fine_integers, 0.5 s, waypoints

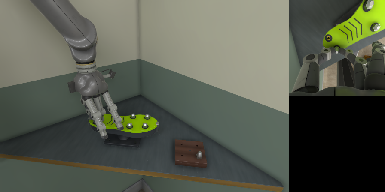R 420 245 107, 0 0 -100, 18 -98 0, 10, tips 0 -18 176, 30 111 168, 0 16 178, -30 111 167. Base. Camera 294 -288 461, 47 75 -47, 84 -54 -1
42022,24476,10660,-31271,-2831,19,1031,0,-1787,17561,3034,11106,16787,0,1574,17788,-3034,11122,16707,0,0,0

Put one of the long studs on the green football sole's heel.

41960,24577,10435,-28553,13059,-9,0,0,-1548,17420,3034,11117,16711,0,1032,17623,-3034,11176,16674,-9,1,5
